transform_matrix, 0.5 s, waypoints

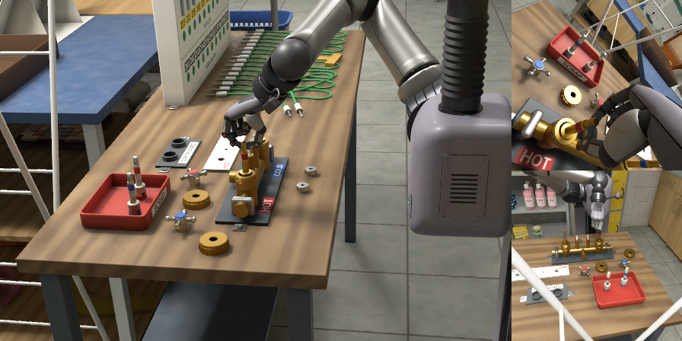R 425 -76 924, 0 0 -100, 96 -28 0, 1, tips 14 28 90, 16 45 91, 6 38 53, -8 36 46. Base. Camera 168 1147 1495, 17 -88 -44, -99 -16 -6
matrix: 0.277 0.961 0.000 0.425 0.961 -0.277 0.005 -0.076 0.004 -0.001 -1.000 0.924; gripper: 0.001; thumb: 0.014 0.028 0.090; index: 0.016 0.045 0.091; middle: 0.006 0.038 0.053; ring: -0.008 0.036 0.046
base: 0.000 0.000 0.000

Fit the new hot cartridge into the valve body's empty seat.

matrix: 0.268 0.963 -0.001 0.425 0.963 -0.268 0.006 -0.076 0.005 -0.002 -1.000 0.934; gripper: 0.007; thumb: 0.014 0.023 0.091; index: 0.016 0.050 0.092
